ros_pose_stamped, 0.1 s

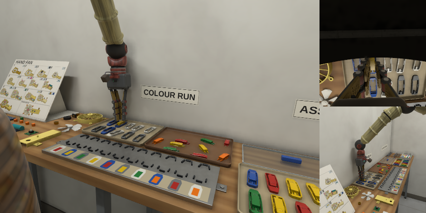R 715 189 46, 0 -7 -100, 1 -100 7, 13. Base. Camera 85 -257 267, 90 38 -22, 40 -92 4
pose: {position: {x: 0.7146, y: 0.1893, z: 0.0463}, orientation: {x: 0.999, y: 0.007, z: -0.002, w: 0.037}}
gripper: {position: 0.0130}
base: {forward: 0.0000, left: 0.0000, turn_left: 0.000}

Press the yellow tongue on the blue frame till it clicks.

pose: {position: {x: 0.7154, y: 0.1892, z: 0.0449}, orientation: {x: 0.999, y: 0.007, z: -0.002, w: 0.037}}
gripper: {position: 0.0070}
